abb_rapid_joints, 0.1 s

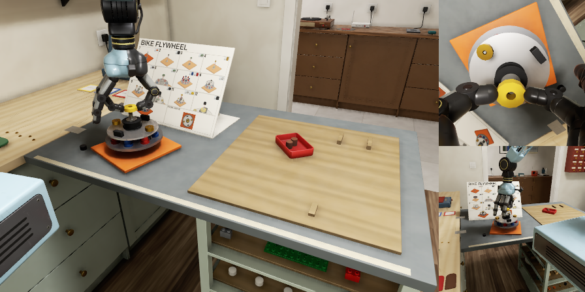R joints 20 40 34 108 -28 42 -98, 678 79 134, -4 5 -100, -61 79 6, 32, tips 0 -30 157, 30 94 176, 0 25 159, -30 95 176. Torso joints 549. Camera -69 -413 474, 84 25 -48, 28 -96 -2
MoveAbsJ [20.2,39.9,34.4,108.3,-27.9,42.3,-97.9], vmax, fine, tool0;
g_MoveTo 31.7;
Set_thumb [0.0,-29.7,157.1];
Set_index [30.3,94.3,175.9];
Set_middle [0.0,25.3,158.9];
Set_ring [-30.3,94.7,175.9];
Set_torso [548.8];

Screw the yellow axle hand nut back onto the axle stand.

MoveAbsJ [20.0,39.9,34.3,108.5,-28.0,42.1,-97.6], vmax, fine, tool0;
g_MoveTo 16.7;
Set_thumb [0.0,-24.1,155.2];
Set_index [30.3,94.4,175.8];
Set_middle [0.0,16.1,155.9];
Set_ring [-30.3,95.3,175.8];
